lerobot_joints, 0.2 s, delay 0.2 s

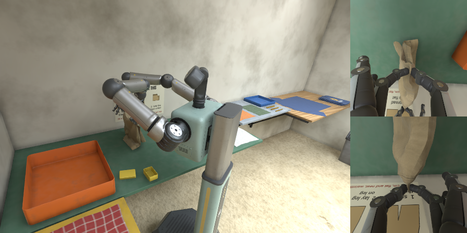R joints 114 -2 -125 43 -77 30 65, 733 -110 226, 22 -8 -97, 36 93 0, 1, tips 0 -11 143, 23 78 145, 0 8 144, -23 85 143. L joints 123 15 -104 107 -71 16 69, 510 -10 222, 22 -9 -97, 42 91 1, 0, tips 0 12 143, 23 -88 140, 0 -6 144, -23 -78 145. Torso joints 667. Base. Camera -324 871 830, 47 -78 -42, -84 -54 7
{"right_j1.pos": 114.4, "right_j2.pos": -1.6, "right_j3.pos": -125.1, "right_j4.pos": 42.8, "right_j5.pos": -77.3, "right_j6.pos": 30.3, "right_j7.pos": 64.5, "right_grip.pos": 0, "right_thumb_x.pos": 0.0, "right_thumb_y.pos": -10.7, "right_thumb_z.pos": 143.0, "right_index_x.pos": 23.0, "right_index_y.pos": 78.2, "right_index_z.pos": 144.7, "right_middle_x.pos": 0.0, "right_middle_y.pos": 7.6, "right_middle_z.pos": 144.3, "right_ring_x.pos": -23.0, "right_ring_y.pos": 84.6, "right_ring_z.pos": 142.8, "left_j1.pos": 122.8, "left_j2.pos": 14.6, "left_j3.pos": -103.7, "left_j4.pos": 106.5, "left_j5.pos": -70.8, "left_j6.pos": 15.6, "left_j7.pos": 68.7, "left_grip.pos": 0, "left_thumb_x.pos": 0.0, "left_thumb_y.pos": 12.1, "left_thumb_z.pos": 143.1, "left_index_x.pos": 23.0, "left_index_y.pos": -88.5, "left_index_z.pos": 140.4, "left_middle_x.pos": 0.0, "left_middle_y.pos": -5.6, "left_middle_z.pos": 143.6, "left_ring_x.pos": -23.0, "left_ring_y.pos": -78.3, "left_ring_z.pos": 144.7, "t1.pos": 666.9, "forward.pos": 0.0, "left.pos": 0.0, "turn_left.pos": 0.0}

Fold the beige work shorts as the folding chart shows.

{"right_j1.pos": 114.2, "right_j2.pos": -4.5, "right_j3.pos": -126.5, "right_j4.pos": 39.0, "right_j5.pos": -77.7, "right_j6.pos": 31.8, "right_j7.pos": 64.1, "right_grip.pos": 0, "right_thumb_x.pos": 0.0, "right_thumb_y.pos": 8.2, "right_thumb_z.pos": 133.6, "right_index_x.pos": 23.0, "right_index_y.pos": 77.9, "right_index_z.pos": 144.8, "right_middle_x.pos": 0.0, "right_middle_y.pos": -21.3, "right_middle_z.pos": 127.1, "right_ring_x.pos": -23.0, "right_ring_y.pos": 88.9, "right_ring_z.pos": 139.8, "left_j1.pos": 123.3, "left_j2.pos": 16.2, "left_j3.pos": -103.8, "left_j4.pos": 106.7, "left_j5.pos": -71.1, "left_j6.pos": 16.1, "left_j7.pos": 67.0, "left_grip.pos": 0, "left_thumb_x.pos": 0.0, "left_thumb_y.pos": -7.1, "left_thumb_z.pos": 133.1, "left_index_x.pos": 23.0, "left_index_y.pos": -88.7, "left_index_z.pos": 140.5, "left_middle_x.pos": 0.0, "left_middle_y.pos": 21.5, "left_middle_z.pos": 126.5, "left_ring_x.pos": -23.0, "left_ring_y.pos": -78.1, "left_ring_z.pos": 144.8, "t1.pos": 667.0, "forward.pos": 0.0, "left.pos": 0.0, "turn_left.pos": 0.0}
